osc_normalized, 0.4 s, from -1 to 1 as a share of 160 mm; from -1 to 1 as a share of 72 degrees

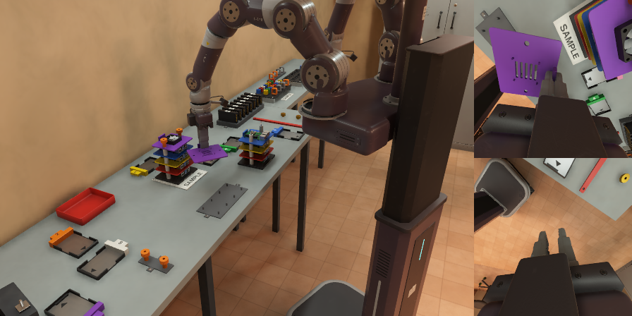R 391 -293 1067, 0 0 -100, 87 -50 0, 21. L 457 313 1009, -1 1 -100, 94 -34 -1, 5. Base. Camera -554 1022 1604, 67 -57 -47, -66 -75 -4

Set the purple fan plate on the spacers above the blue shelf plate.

[0.000, -0.002, -0.001, 0.000, 0.000, 0.000, 0.56, 0.097, -0.626, 0.129, 0.003, 0.000, 0.268, 1.00, 0.000, 0.000, 0.000]
